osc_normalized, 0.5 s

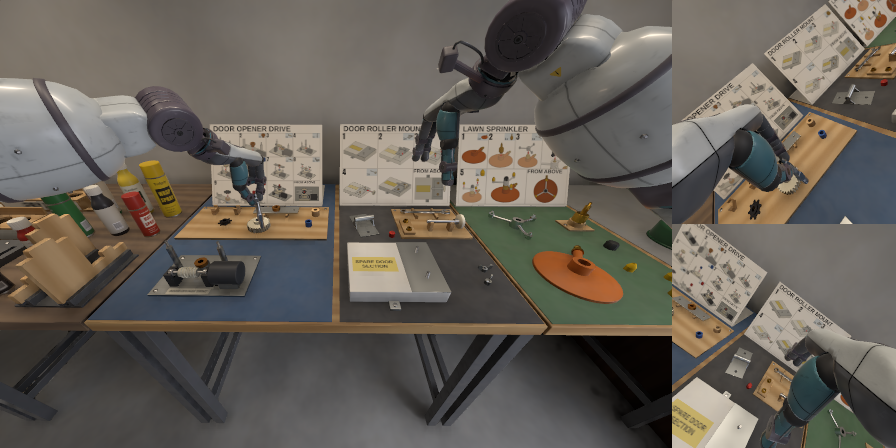R 730 -258 260, 0 0 -100, 100 0 0, 119, tips 21 -14 152, 30 130 154, 6 130 155. L 820 168 150, 8 -4 -100, -89 44 -9, 0, tips 21 -44 152, 25 -69 155, 9 -56 79. Base. Head -5 34. Camera 264 -7 432, 82 -7 -57, -8 -100 0

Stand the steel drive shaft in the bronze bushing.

[0.000, 0.000, 0.000, 0.000, 0.000, 0.000, -1.00, 0.000, 0.000, 0.000, 0.000, 0.000, 0.000, 0.000, 0.000, 0.000, -0.457, 0.571, -0.018, 0.000, -0.006, 0.003, 1.00, 0.000, 0.000, 0.000, 0.000, 0.000, 0.000, 0.000, 0.000, 0.000, 0.000, 0.000, 0.000, 0.000, 0.000]
